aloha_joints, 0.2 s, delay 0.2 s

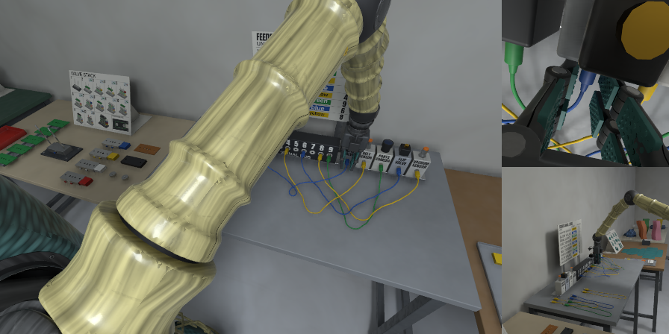R joints 118 17 -6 76 -3 -40 -17, 852 -466 65, 0 1 -100, 2 -100 -1, 22. Torso joints 754. Base. Camera 114 -407 722, 64 30 -70, 37 -93 -7
[2.053, 0.292, -0.111, 1.331, -0.046, -0.704, -0.296, 0.20, 0.754, 0.000, 0.000, 0.000]

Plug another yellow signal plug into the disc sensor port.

[2.143, 0.241, -0.118, 1.448, -0.040, -0.681, -0.256, 0.37, 0.754, 0.000, 0.000, 0.000]
